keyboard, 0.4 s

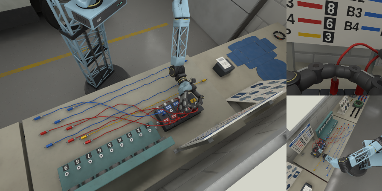R 376 764 312, 36 3 -93, -93 -7 -37, 0, tips 0 -8 159, 30 94 177, 0 9 158, -30 94 177. Base. Camera 907, 6 89 44, 100 -6 0

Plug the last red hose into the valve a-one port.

> a1 r4 index 0 1 0 ring 0 3 -1
